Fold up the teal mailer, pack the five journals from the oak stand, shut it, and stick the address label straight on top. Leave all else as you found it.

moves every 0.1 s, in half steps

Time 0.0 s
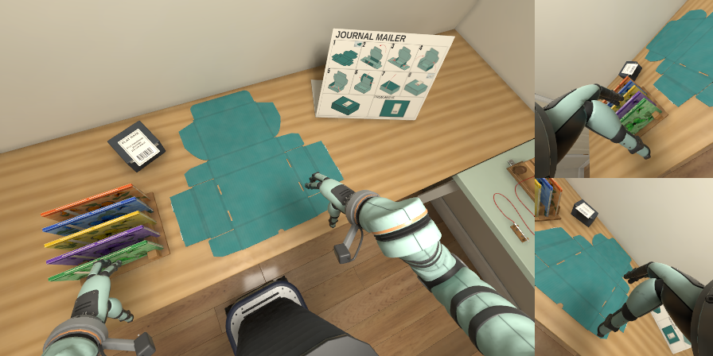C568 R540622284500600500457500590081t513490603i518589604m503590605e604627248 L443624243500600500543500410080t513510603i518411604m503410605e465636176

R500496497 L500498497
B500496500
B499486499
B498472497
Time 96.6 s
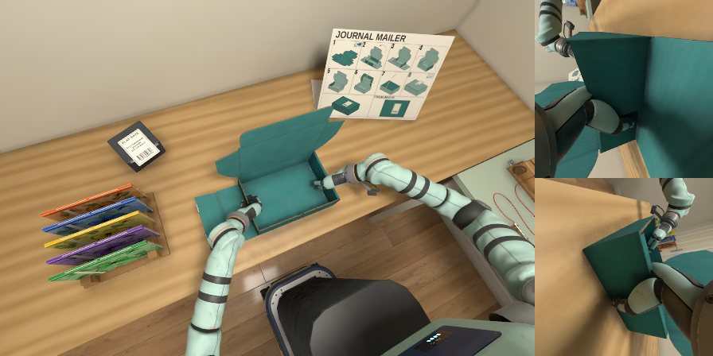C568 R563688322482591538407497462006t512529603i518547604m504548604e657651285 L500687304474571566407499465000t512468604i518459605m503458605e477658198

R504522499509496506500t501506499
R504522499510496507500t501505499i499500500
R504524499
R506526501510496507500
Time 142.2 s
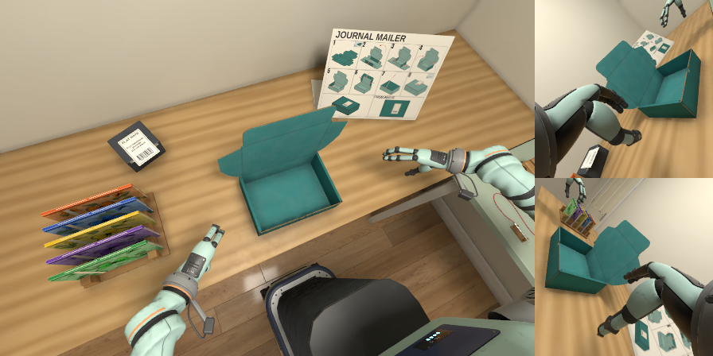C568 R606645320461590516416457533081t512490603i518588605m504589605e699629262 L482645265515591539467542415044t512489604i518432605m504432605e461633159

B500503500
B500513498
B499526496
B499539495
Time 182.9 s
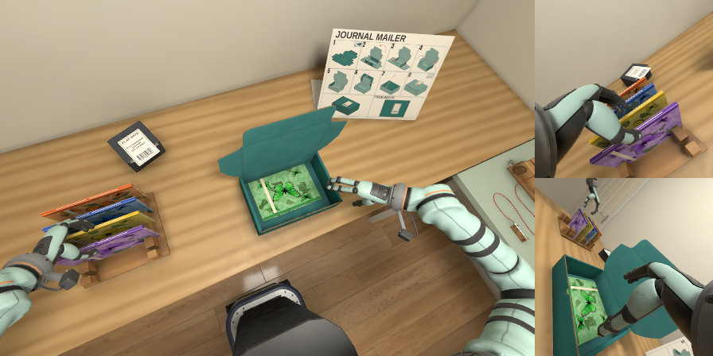C568 R563645297461590518418457537081t512490603i518588605m504589605e653629234 L413643267523597511539501408044t513489604i518432605m503432605e401595167

L480522492
hold
hold
hold
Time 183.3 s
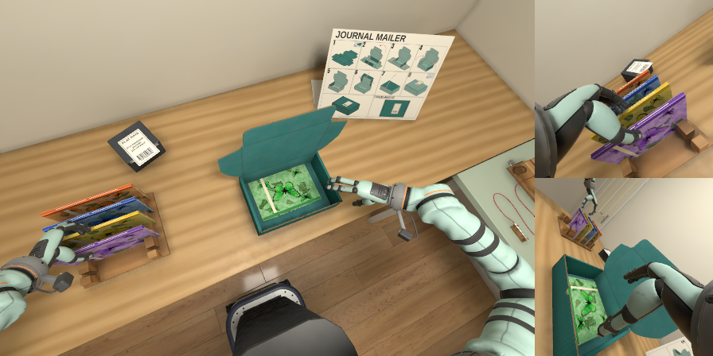C568 R563645297461590518417457537081t512490603i518588605m504589605e653629234 L410646266523597511539501408044t513489604i518432605m503432605e400596167

hold
hold
hold
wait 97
L502508499t500498500i500502500m500502500e500500507
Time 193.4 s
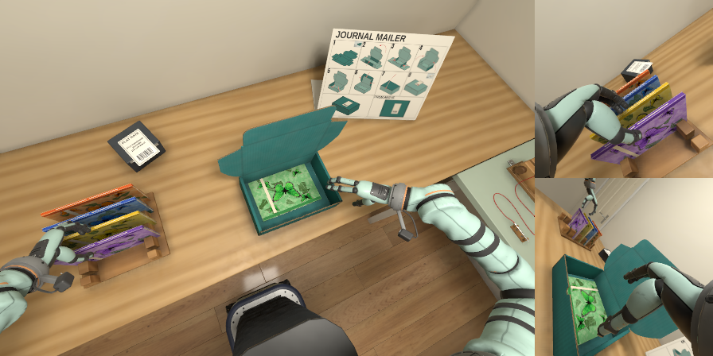C568 R563645297461590518417457537081t512490603i518588605m504589605e653629234 L410646266523597511539501408044t513489604i518432605m503432605e400596167

L502518499499500498500t500495500i500505500m500505500
L502522499i500505500
L502522499t500496500i500505500m500505500
L502522499t500496500i500505500m500505500
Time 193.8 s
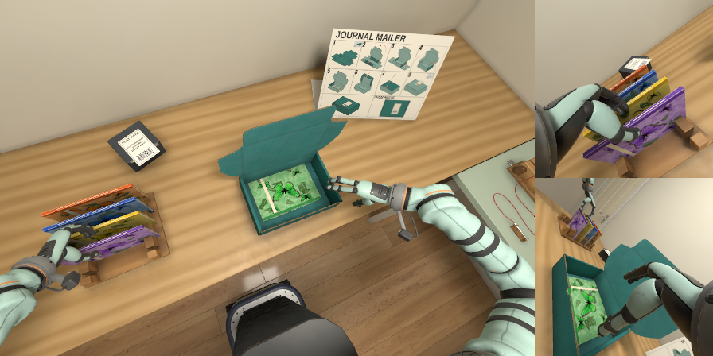C568 R563645297461590518417457537081t512490603i518588605m504589605e653629234 L410651267524597510539500408034t513484604i518437605m503437605e400597168

L500522497t500496500i500505500
L500522497t500496500i500505500m500504500
L502520499t500496500i500505500m500504500
L502518499t500496500i500505500m500504500
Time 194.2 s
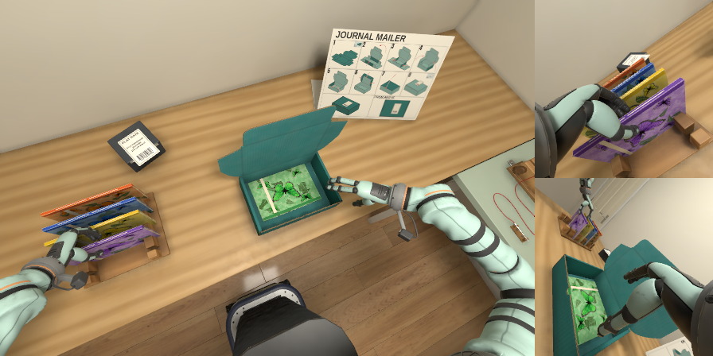C568 R563645297461590518417457537081t512490603i518588605m504589605e653629234 L410656267524597510539500408024t513480605i518443605m504443605e400600168

L500514497t500496500i500505500m500504500
Lt499495500i500505500m500504500
Li500505500m500504500
L500498500t500495500i500506500m500504500
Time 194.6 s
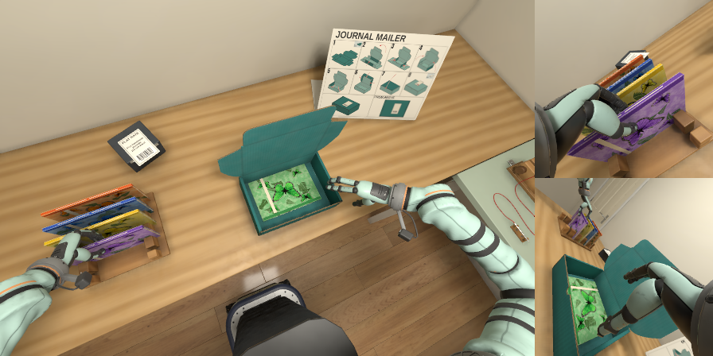C568 R563645297461590518417457537081t512490603i518588605m504589605e653629234 L410658267524597510539500408014t513475605i518449606m504448605e400601168

Lt500495500i500506500m500504500
Lt500495500i500506500m500504500
Lt500495500i500506500m500504501
Lt500500499i500501499m500505500
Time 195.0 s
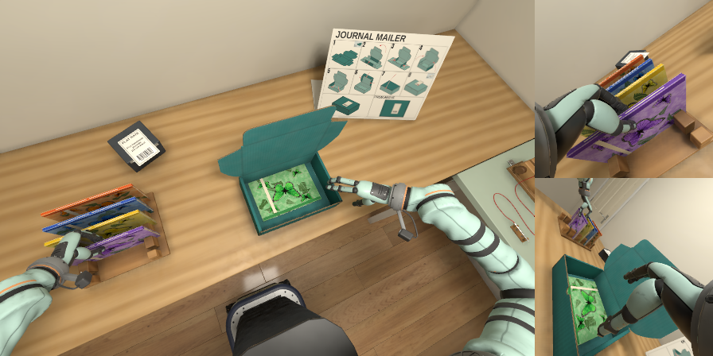C568 R563645297461590518417457537081t512490603i518588605m504589605e653629234 L410659267524597510539500408006t513472605i518454607m504452605e400601169

L500498497t500500499i500501499m500505500
Lt501491498i499507498m500502499
Lt502478493i499513495m500503498
Lt503468486i498518491m500506495
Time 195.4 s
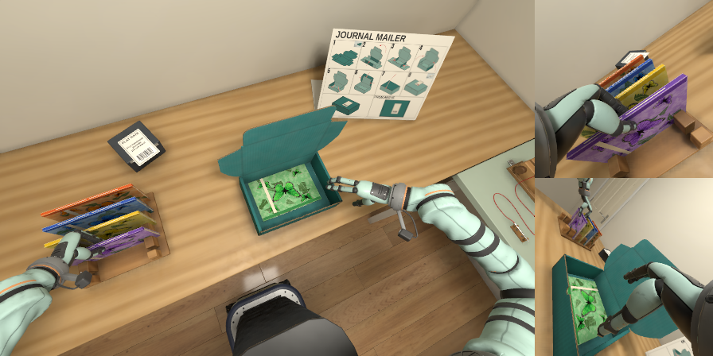C568 R563645297461590518417457537081t512490603i518588605m504589605e653629234 L410659267524597510539500408003t513472605i518457606m504455605e400601168

Lt504467484i497521490m500508495
Li496521489
Lt504469485i497522489
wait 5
L499498498
hold
hold
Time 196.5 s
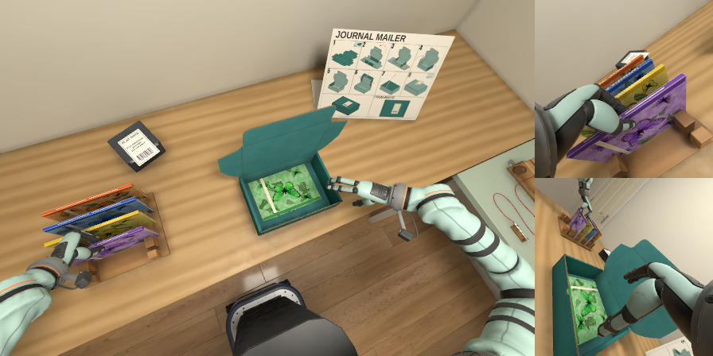C568 R563645297461590518417457537081t512490603i518588605m504589605e653629234 L410659267524597510539500408002t512470605i518456606m502455605e400601168

hold
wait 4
L500478497
L500454497t503469485m502508496
L502424499
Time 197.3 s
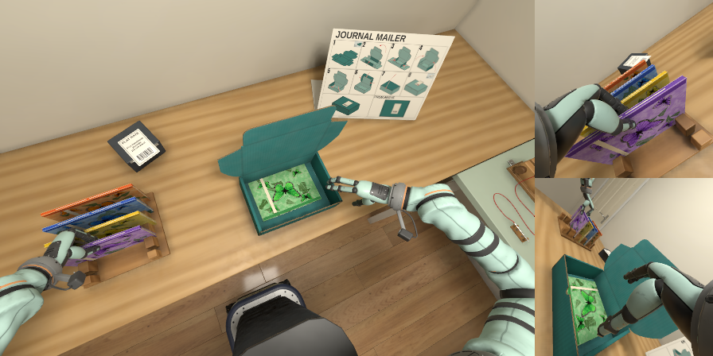C568 R563645297461590518417457537081t512490603i518588605m504589605e653629234 L410652267524597510539500408002t512470605i518456606m503455605e400599168

L507404500
L532410507
L559430517
L580460526503502500500
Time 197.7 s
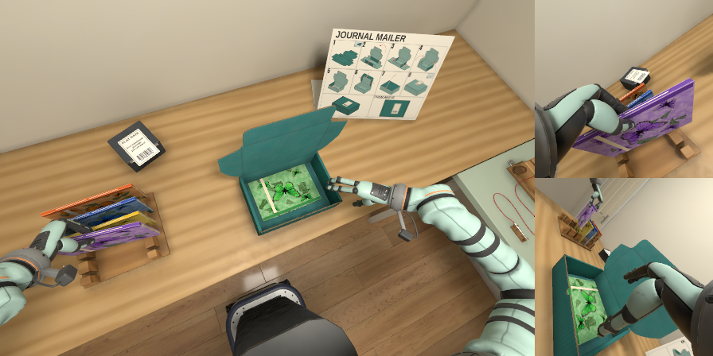C568 R563645297461590518417457537081t512490603i518588605m504589605e653629234 L419635270524597510539500408002t511470605i518456606m504453605e401593170

L594484532
L598494534
L599496533503502500500
L600496530
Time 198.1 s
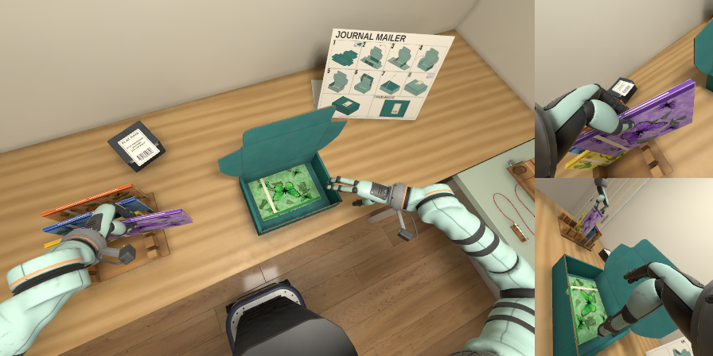C568 R563645297461590518417457537081t512490603i518588605m504589605e653629235 L440635278523597512538502408002t510469605i518456606m504453605e402596183

L600494530503502500500t506470485m500511495
L598496531504502499500
L598496531
L598496531503500500500
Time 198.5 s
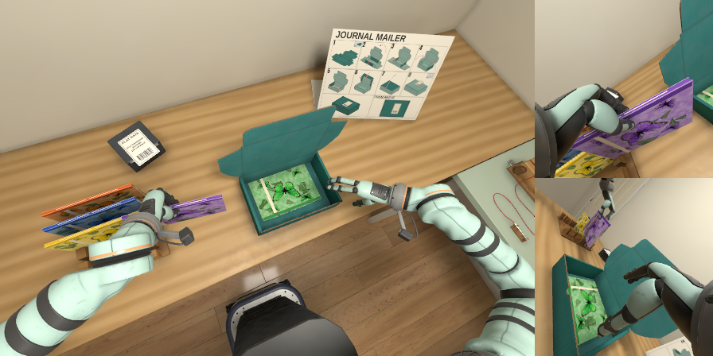C568 R563645297461590518417457537081t512490603i518588605m504589605e653629234 L462635286523596513537504407002t511470605i518456606m502454606e408600201

L598494531504500502500
L598496531504502502500
L597496529
L597494529503502500500e567494570
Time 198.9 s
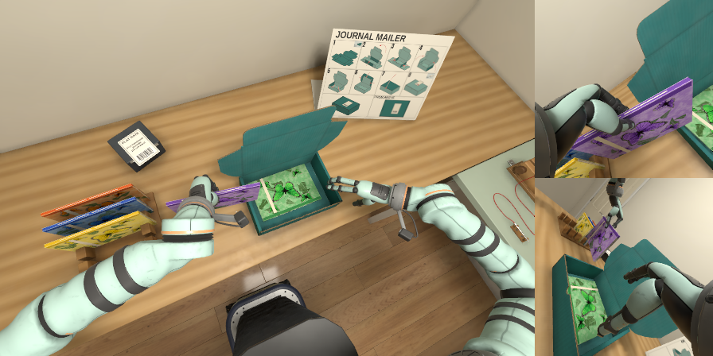C568 R563645297461590518417457537081t512490603i518588605m504589605e653629234 L484635294522596514537506407002t511470605i518456606m502454606e421601219

L597494529
L595496530504500499500
L595496530504500499500
L597496529504502499500
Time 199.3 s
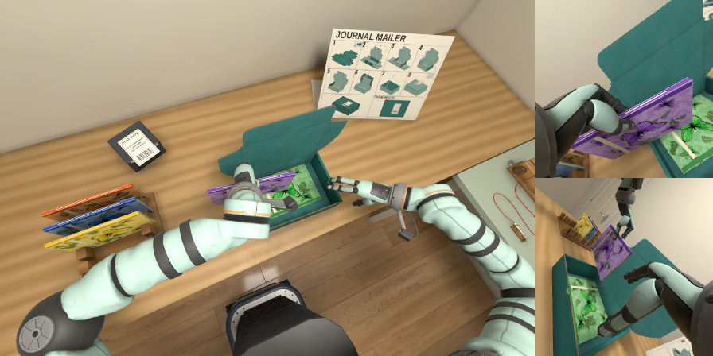C568 R563645297461590518417457537081t512490603i518588605m504589605e653629234 L506635301522596516536507407002t511470605i518456606m502454606e438599233

L597494529
L595494530503502500500t507470485m502511494
L592496530504502502500
L579496525
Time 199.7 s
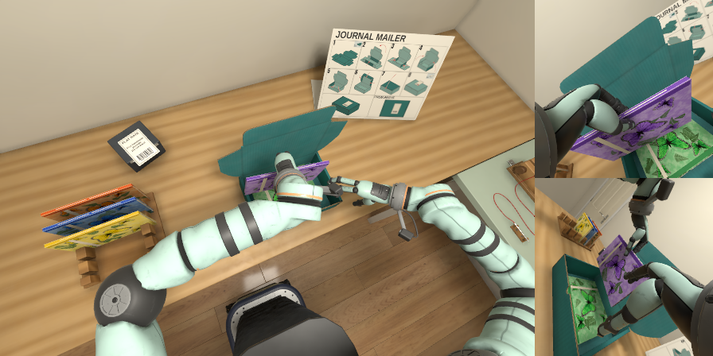C568 R563645297461590518418457537081t512490603i518588605m504589605e653629235 L527635309520596517535509407002t511470605i518456606m502454605e459599241

L557494518504500499500
L529494509
L506496501
L498496497
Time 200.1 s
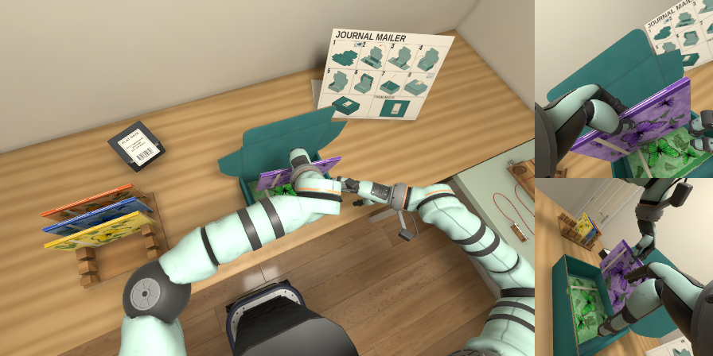C568 R563645297461590518417457537081t512490603i518588605m504589605e653629235 L533634311521596518535510407002t512470605i518456606m502454605e468599243

hold
hold
hold
hold
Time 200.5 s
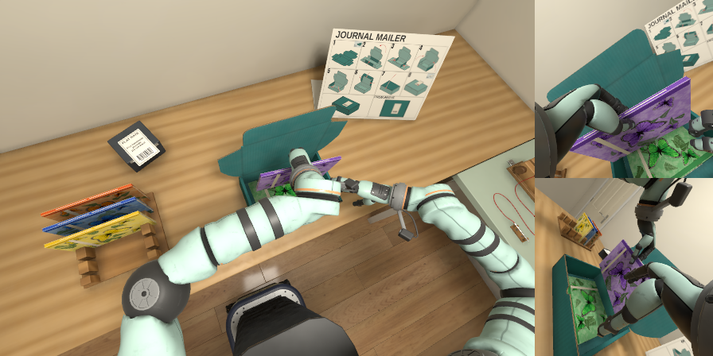C568 R563645297461590518418457537081t512490603i518588605m504589605e653629235 L533634311521596519535511407002t512470605i518456606m502454605e468599243

hold
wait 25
Lm502511494
hold
hold
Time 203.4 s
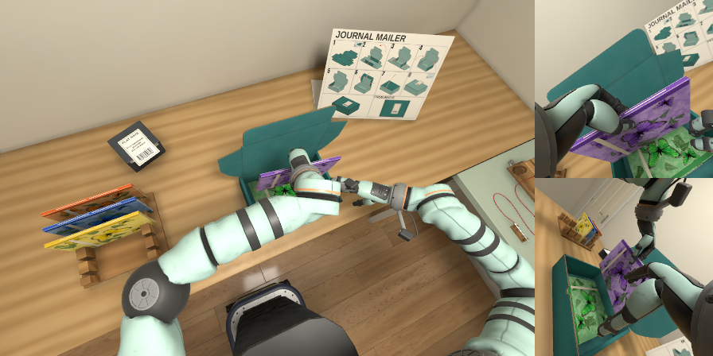C568 R563645297461590518418457537081t512490603i518588605m504589605e653629235 L533634311521596519535511407002t512470605i518456606m502454605e467599243

hold
hold
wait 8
Lm503511493
hold
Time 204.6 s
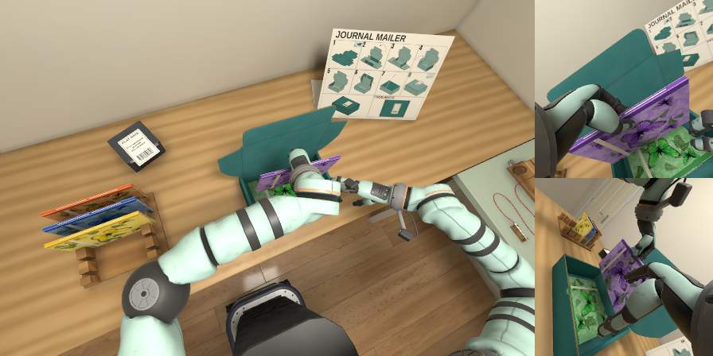C568 R563645297461590518418457537081t512490603i518588605m504589605e653629235 L533634311521596519535511407002t512470605i518456606m503454605e467599243

hold
Lm498508496
hold
hold
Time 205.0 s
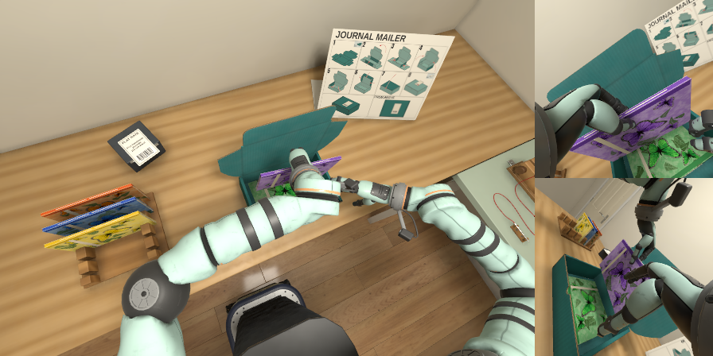C568 R563645297461590518418457537081t512490603i518588605m504589605e653629235 L533634311521596519535511407002t512470605i518456606m505454605e467599243

hold
Lm499510495
hold
L498498497
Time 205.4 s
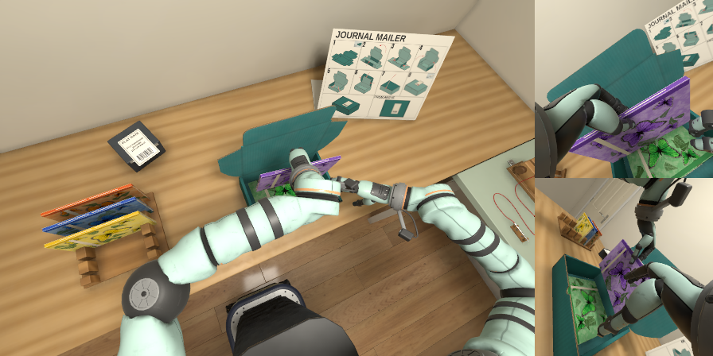C568 R563645297461590518418457537081t512490603i518588605m504589605e653629235 L533635311521596519535511407002t512470605i518456606m503454605e467599243

L496520505510500503500
L493546515519500506500
L491564519523500508500
L491574519529500509500e507544495
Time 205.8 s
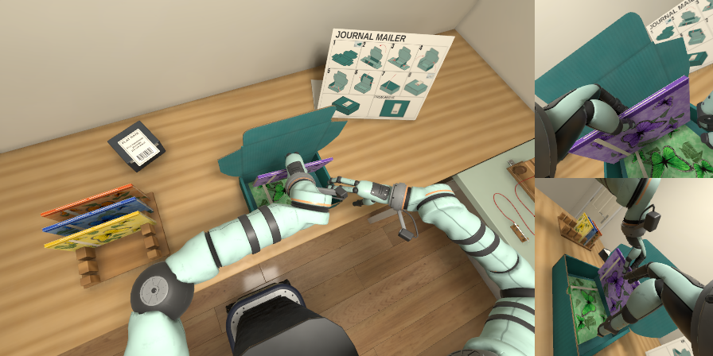C568 R563645297461590518418457537081t512490603i518588605m504589605e653629235 L532646316516593532534525409002t512470605i518456606m503454605e468605242

L496574505533500511500
L499568488534500513500
L504560478535500512500
L507550473534500510500
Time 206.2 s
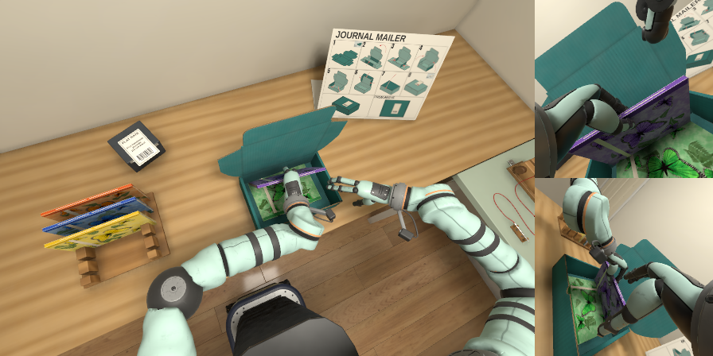C568 R563645297461590518418457537081t512490603i518588605m504589605e653629234 L532661314507583555530550419002t512470605i518456606m503455605e469617240

L507536475527500510500e517538490
L506520481520500508500e517522493
L504508488512500504500e509512496
hold
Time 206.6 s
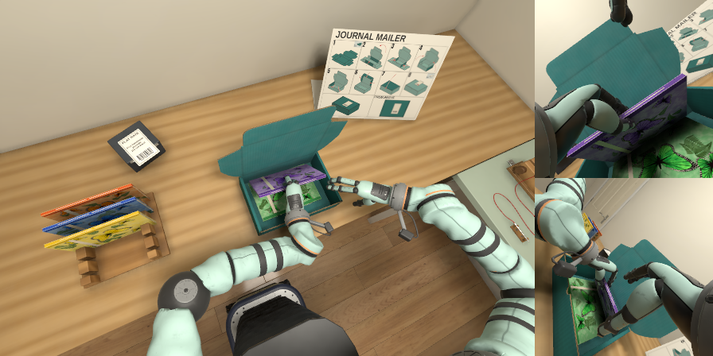C568 R563645297461590518418457537081t512490603i518588605m504589605e653629234 L533665311504576565527562427002t512470605i518456606m503455605e472623239

hold
hold
hold
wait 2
L500508490494496502500t505472487i498520490m501509495
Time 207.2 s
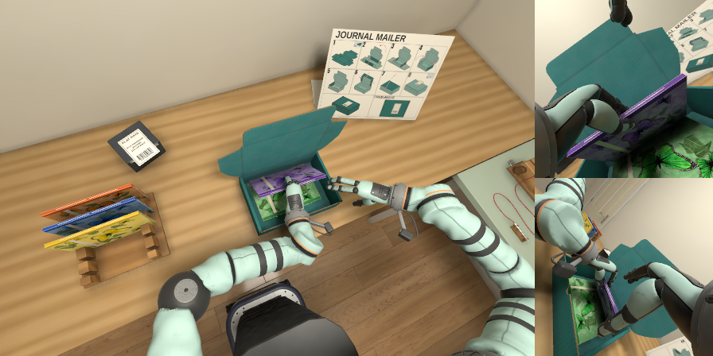C568 R563645297461590518418457537081t512490603i518588605m504589605e653629235 L533665311503576565528561426002t512470605i518456606m503455605e472623239

L503518483487494502500t502487495i499509496m501504498
L504520482487492502500t499500500i500499500m500499500
L506522481487492502500t500500499
L506524484485492503500t501500499i500498500m499498500
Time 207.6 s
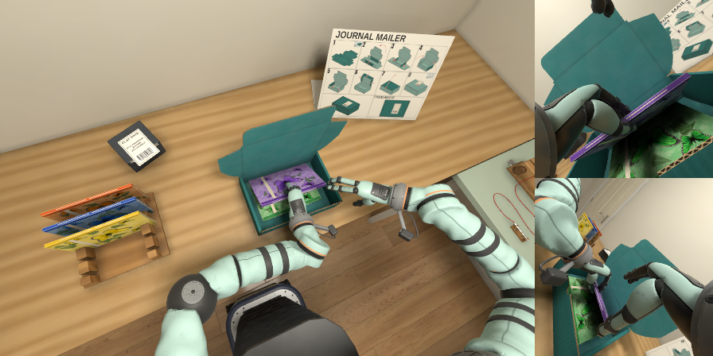C568 R563645297461590518418457537081t512490603i518588605m504589605e653629235 L535671307498583556531554422008t511475605i518454606m503453605e475627237

L504522488485492503500t501500499i500498500m500498500
L504522488486494500500t501500500i500497500m500497500
L502524489486494500500t501504500i500487500m500491500e520504498
L501522492487494502500t501509499i500482498m501486499
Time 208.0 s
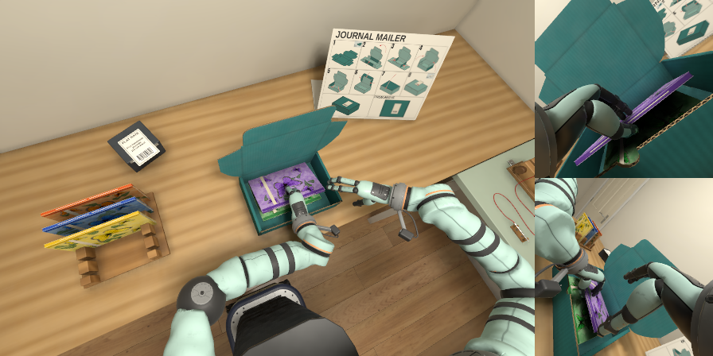C568 R563645297461590518418457537081t512490603i518588605m504589605e653629235 L535677305494588547535546418021t512480605i518446606m503445605e479629236

L501522494485494503500t502514498i499478496m501481498
L502522496485494503500t502515498i500487498m501487499
L499520498487494502500t501512498i500495500m500495500
L499518498487494502500i500501502m500500501
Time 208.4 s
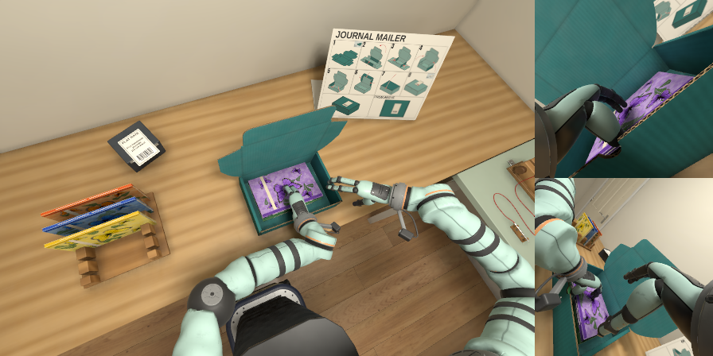C568 R563645297461590518418457537081t512490603i518588605m504589605e653629235 L535683305490592537538538415052t514496603i517430604m504431604e483631235

L499514496487494502500t500503500
L501506492487494502500t500498501m500501501
L500492490487496502500t499493501e512488504
L499458496491500501500t499493501e496460518
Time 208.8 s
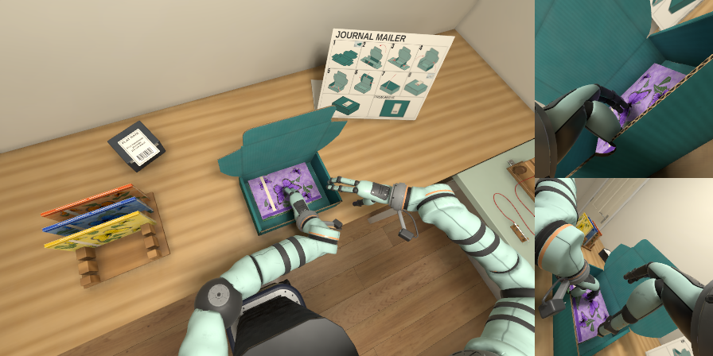C568 R563645297461590518418457537081t512490603i518588605m504589605e653629235 L536683303488595527540530413048t513493604i517432606m503432605e487630235

L496426501497506500500t499494501e476458522
L490404503499508498500
L481398501500508500500
L455412495499506498500
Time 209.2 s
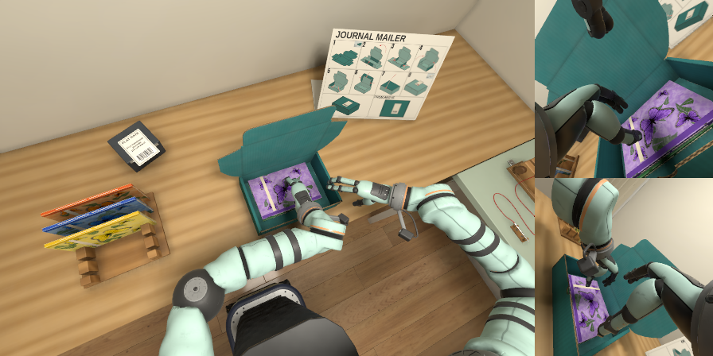C568 R563645297461590518418457537081t512490603i518588605m504589605e653629235 L533663304490596527535529411044t512489605i517432606m503432605e479621239

L427432488498504494500e410474505
L407458480497502492500e396482495
L395474477495500493500e392492483
L393482478495500493500e395494474
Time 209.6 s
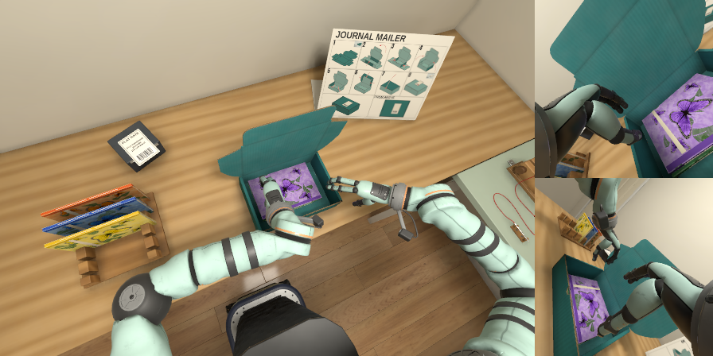C568 R563645297461590518418457537081t512490603i518588605m504589605e653629235 L512655300496597525535525410044t512489605i517432606m503432605e456617238

L393484478494500492500
L395482477494498492500
L394482475495498493500
L392482476495498493500
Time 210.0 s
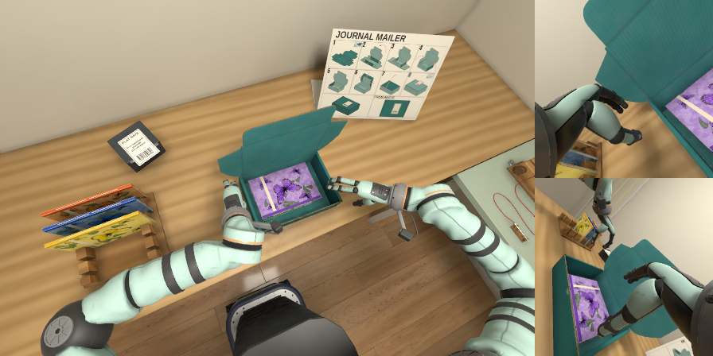C568 R563645297461590518418457537081t512490603i518588605m504589605e653629234 L490652294502598522536520409044t512489605i517432606m503432605e434616228

L391484477494500492500e415480435
L392484476494500492500e421476431
L395482477495500493500e429478428
L395484477497498492500e437478425
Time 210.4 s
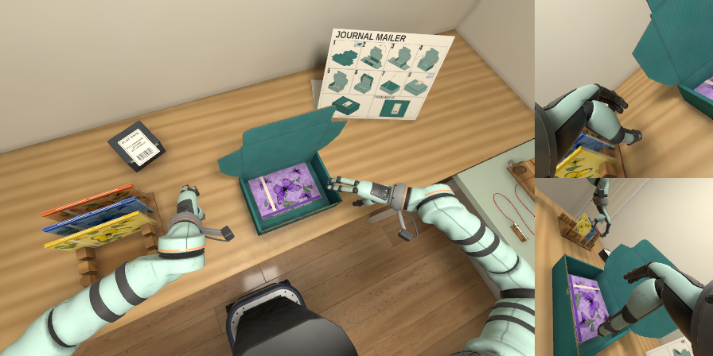C568 R563645297461590518418457537081t512490603i518588605m504589605e653629234 L466649289508598519537514408044t512489605i517432606m503432605e417611212

L395484477496498491500
L395482477494500492500
L395484477494500492500
L395484477495500493500
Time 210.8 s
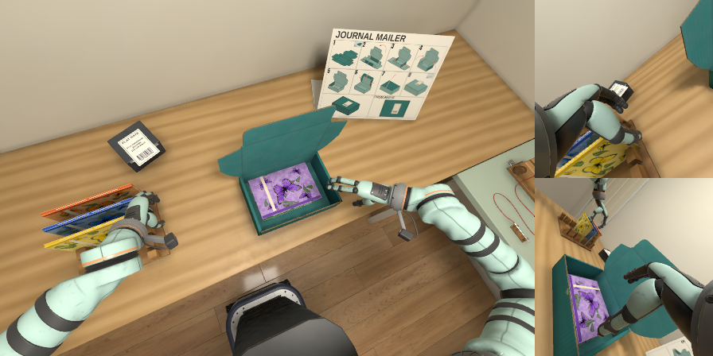C568 R563645297461590518418457537081t512490603i518588605m504589605e653629234 L443646284514598515538508408044t512489605i517432606m503432605e406605195

L397482475497500492500
L395482477496498491500
L396482478494498492500
L398484477495500493500
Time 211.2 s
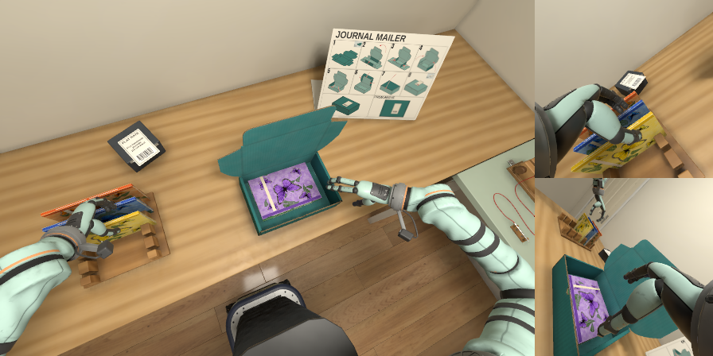C568 R563645297461590518418457537081t512490603i518588605m504589605e653629234 L420642279521597512539503408044t512489605i517432606m503432605e402600181

L403488478497500492500
L427508483
L455528488499500498500
L478520493
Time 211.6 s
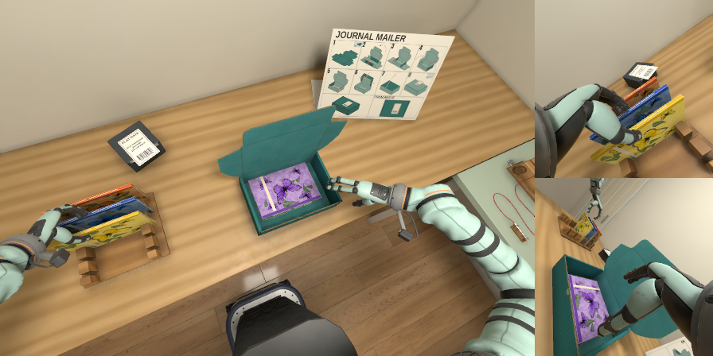C568 R563645297461590518417457537081t512490603i518588605m504589605e653629234 L406645276524596510539500408044t512489605i517432606m503432605e401599175

hold
L502498499
hold
hold
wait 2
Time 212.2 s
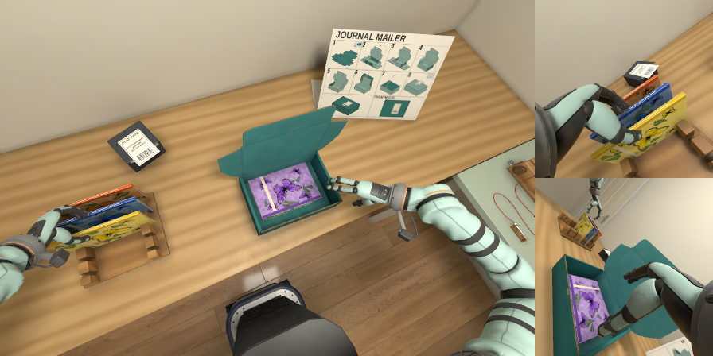C568 R563645297461590518417457537081t512490603i518588605m504589605e653629234 L406646276524597510539500408044t512489605i517432606m503432605e401600175

hold
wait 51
L503508498t500496500i500504500m500505500
L503518498i500505500
L503522498t500496500i500505500m500505500
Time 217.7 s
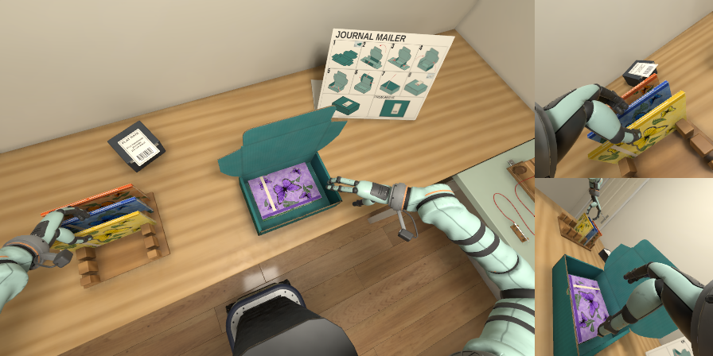C568 R563645297461590518417457537081t512490603i518588605m504589605e653629234 L406648276524597510539500408038t513486605i517435606m504436605e401601175

L500524497t500496500i500506500m500505500
L502522499t500496500i500506500m500505500
L502522499t500496500i500506500m500505500
L500522497t500495500i500506500m500506500
